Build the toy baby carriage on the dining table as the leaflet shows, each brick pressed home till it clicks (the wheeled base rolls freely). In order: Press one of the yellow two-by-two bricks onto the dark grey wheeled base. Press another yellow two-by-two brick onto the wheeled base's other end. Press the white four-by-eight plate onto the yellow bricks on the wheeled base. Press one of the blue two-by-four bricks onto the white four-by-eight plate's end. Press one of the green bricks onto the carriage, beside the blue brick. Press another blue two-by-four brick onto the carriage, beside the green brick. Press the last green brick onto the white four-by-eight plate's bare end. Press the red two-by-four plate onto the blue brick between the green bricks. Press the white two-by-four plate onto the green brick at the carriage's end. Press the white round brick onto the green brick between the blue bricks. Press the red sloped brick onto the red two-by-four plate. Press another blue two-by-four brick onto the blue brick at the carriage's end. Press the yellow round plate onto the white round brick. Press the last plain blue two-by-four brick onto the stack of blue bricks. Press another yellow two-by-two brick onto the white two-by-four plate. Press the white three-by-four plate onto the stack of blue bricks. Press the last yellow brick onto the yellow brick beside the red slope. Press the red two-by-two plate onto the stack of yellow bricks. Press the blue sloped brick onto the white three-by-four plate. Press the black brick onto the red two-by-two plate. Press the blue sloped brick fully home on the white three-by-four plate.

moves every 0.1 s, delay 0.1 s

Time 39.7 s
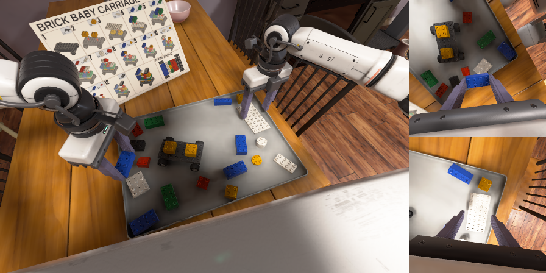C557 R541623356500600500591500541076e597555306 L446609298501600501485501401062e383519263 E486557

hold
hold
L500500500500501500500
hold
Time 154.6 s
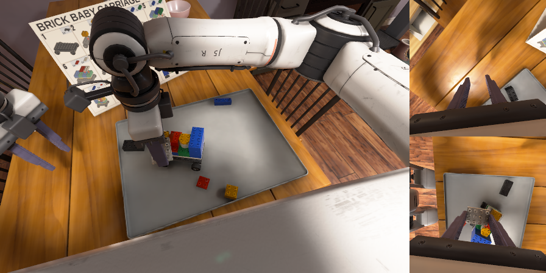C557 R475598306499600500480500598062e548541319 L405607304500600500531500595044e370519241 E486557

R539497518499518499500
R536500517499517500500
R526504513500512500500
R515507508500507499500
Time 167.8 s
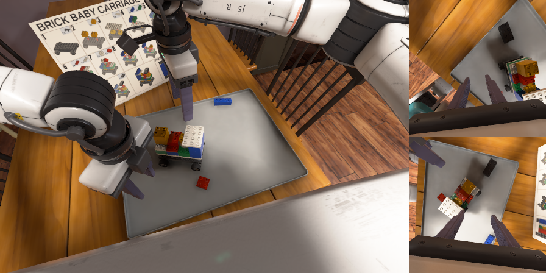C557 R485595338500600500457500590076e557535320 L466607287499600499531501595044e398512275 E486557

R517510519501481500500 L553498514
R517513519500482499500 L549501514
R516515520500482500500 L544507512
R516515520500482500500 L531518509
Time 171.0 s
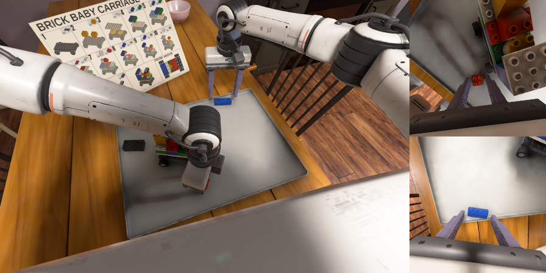C557 R515621374500600500400500494076e565544319 L497630296500600500531500595036e430529290 E486557

L500500500500500500469
L500499500
L500493500
L500486500
L499477500e495482498
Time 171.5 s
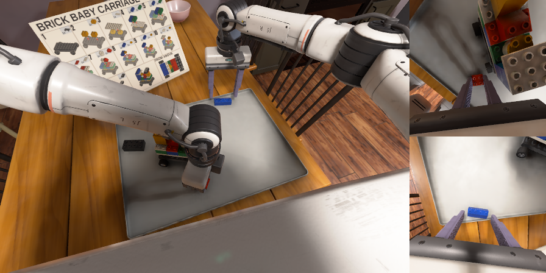C557 R515621374500600500400500494076e565544319 L498628296500600500531500595031e430528290 E486557

L499469501
L498462502
L496458503499499500500
L495454505
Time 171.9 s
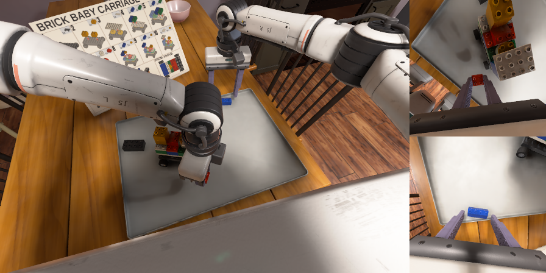C557 R515621374500600500400500494076e565544319 L497616296500600501531499595031e428520289 E486557

L493455507500498500500
L485466515500496500500
L476479523500495500500
L469490530499494500500
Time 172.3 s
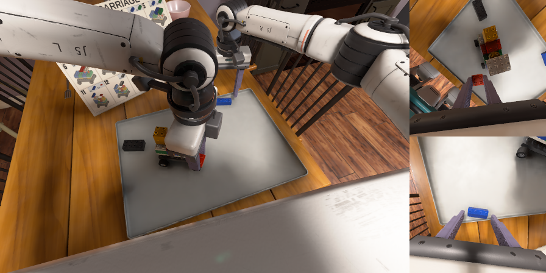C557 R515621374500600500400500494076e565545319 L491596302500600500527499596031e419510285 E486557

L466497533500492500500
L467500531500492501500
L471501528500494501500
L480505519501496501500
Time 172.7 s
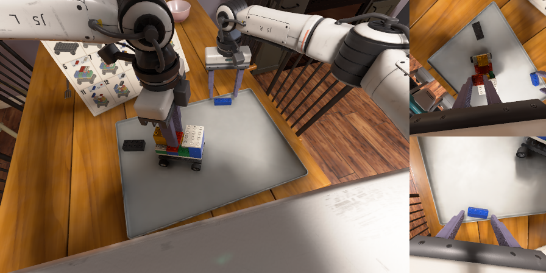C557 R515621374500600500400500494076e565544319 L478595315500600499517500599031e411512282 E486557

L489508511501497500500
L496506505
hold
L500500500
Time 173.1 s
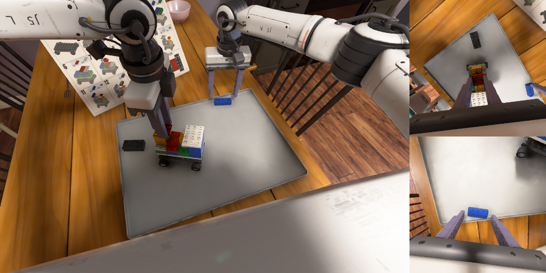C557 R515621374500600500400500494076e565544319 L473597319500600500513500599031e410514282 E486557

hold
L499500500
L496501500
L493501501
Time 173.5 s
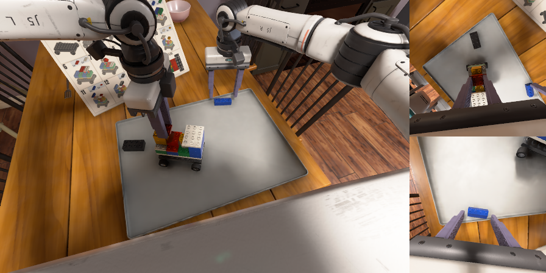C557 R515621374500600500400500494076e565544319 L473597319500600500513500599031e410514282 E486557

L492502501
L493502501
L496502500500501501500
hold
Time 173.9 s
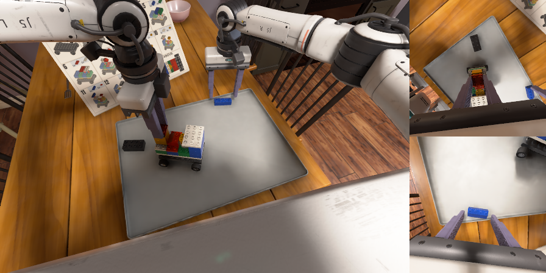C557 R515621374500600500400500494076e565544319 L470598320500600500513500599031e407514281 E486557

L500502500
L500502500
L500503500
L500504500
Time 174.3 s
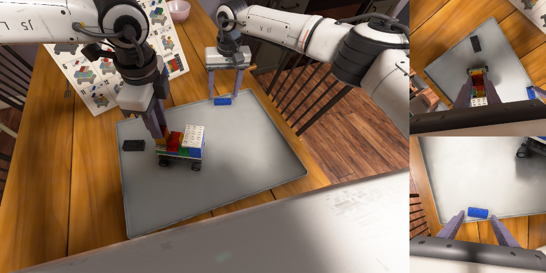C557 R515621374500600500400500494076e565544319 L470598320499600500514500599031e408514281 E486557

L500505500
L500507500499500500500
L500508500
L499509499
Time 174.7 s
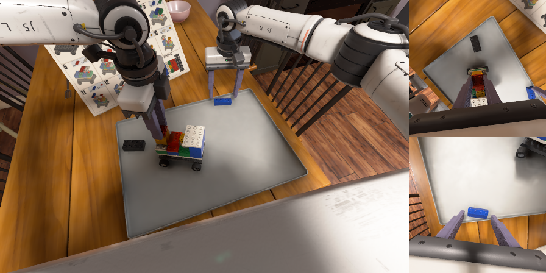C557 R515621375500600500400500494076e565545319 L470599320500600500514500599031e408515282 E486557

hold
hold
L499505500
L499503500500500500500
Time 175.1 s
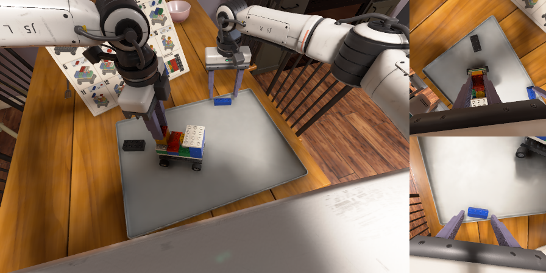C557 R515621375500600500400500494076e565545319 L470599320500600500514500599031e408515282 E486557

L499502500
hold
hold
hold
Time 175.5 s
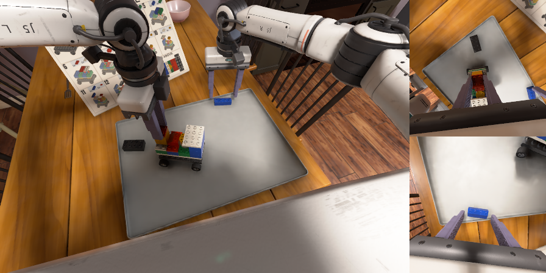C557 R515621374500600500400500494076e565544319 L470599320500600500514500599031e407515281 E486557

L500500500
hold
hold
hold
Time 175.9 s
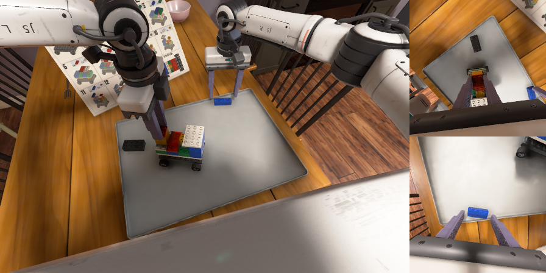C557 R515621374500600500400500494076e565544319 L470599320500600500514500599031e407515281 E486557

R500507499 L500500500500500500514
R500515497
R500519497
R500517499
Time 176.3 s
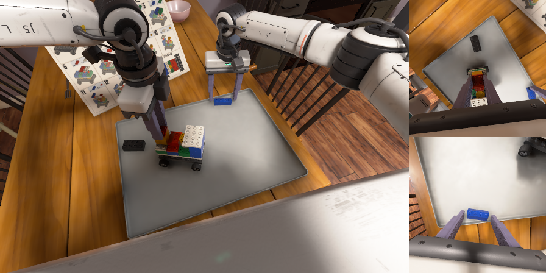C557 R515625374500600500400500494076e565546319 L470599320500600500514500599031e407515281 E486557

R500511500
hold
hold
R500499500501499500460
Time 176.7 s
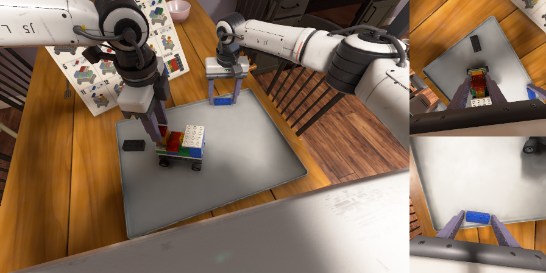C557 R516629374500600500400500494076e564548318 L470599320500600500514500599045e407515281 E486557

R500499500501500500460
R500500501500500500460
hold
R500500500500500500460
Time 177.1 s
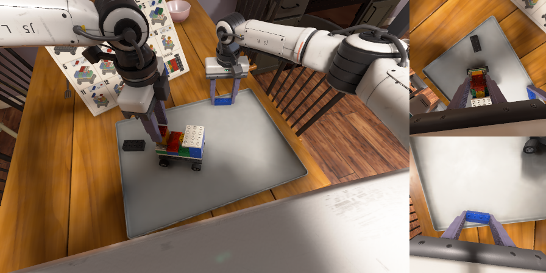C557 R516629374500600500400500494063e564548318 L470599320500600500514500599045e407515281 E486557

R500500500500500500490
R500499500500500500490 L500499500500500500532
R500492500500500500490 L499493500500501500500
R500483498500501500500 L496487501500504500500
R498476492500507500500 L492486502500510500500
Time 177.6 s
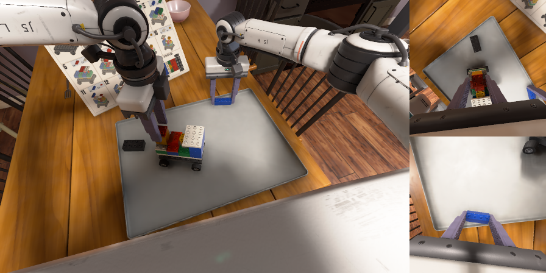C557 R515627374500600500400500494062e566546318 L469597320500600500515500599057e407513280 E486557

R495473486500513500500 L487489504500515500500
R494477482499516500500 L485494505500518500500
R494484479499518500500 L485499505500519500500
R493487478499519500500 L485502505500519500500
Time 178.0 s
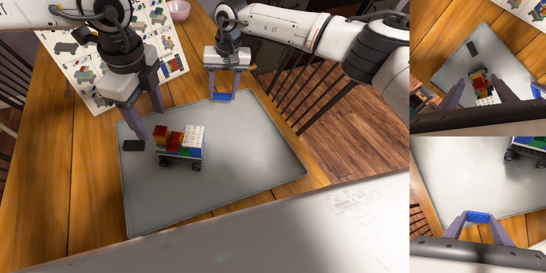C557 R514617369500600501401500510062e570543319 L465593321500600500534500594077e404513279 E486557

R493487478500519501500 L485503505500519500500
R493487478500519500500 L484505504500519500500
R494488478499519500500 L485506504500518501500
R493487479499519500500 L485508505500518501500
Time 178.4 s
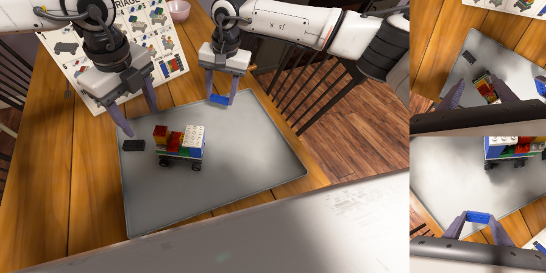C557 R511612359500600501407500538062e574541318 L458595323500600500560500580077e399516277 E486557

R493487479499519500500 L485509505500519500500
R493487478500519500500 L485510504500519500500
R493487478500519500500 L484509505500519500500
R494487479499519500500 L485509505500519500500
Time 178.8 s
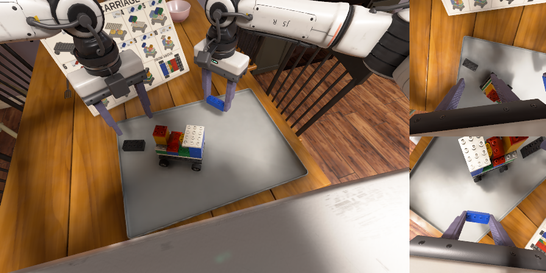C557 R508606349500600501422500563062e576539318 L452598325500600500580500560077e397519275 E486557

R494488479499519500500 L485509504500518500500
R493487478500519501500 L485509504500518500500
R493487478500519500500 L485510505501519500500
R493488479499519500500 L485510505501519500500
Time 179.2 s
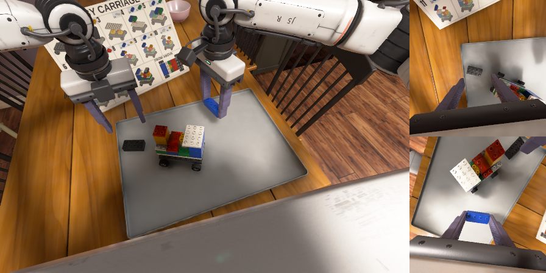C557 R505599339500600501446499584062e577537318 L444603327500600500595500532077e393523273 E486557

R493490479499519500500 L484509504500518500500
R494491478500519500500 L486508504500517500500
R493493478500519500500 L488507504500515501500
R493496478499519500500 L493504502500509501500
